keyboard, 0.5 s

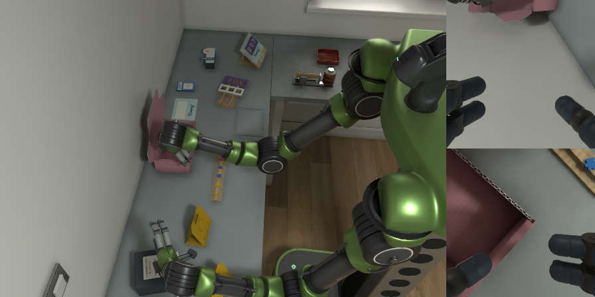R -167 1188 938, 22 97 13, 68 -5 -73, 43, tips 0 -31 130, 12 29 131, -12 29 131. L -207 1104 577, -41 18 89, -9 97 -24, 60, tips 0 39 145, 12 -38 146, -12 -38 146. Base. Camera 1300, 0 77 64, 100 1 0

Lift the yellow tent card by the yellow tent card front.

L> d39 f32 w8 k11 e21 j17
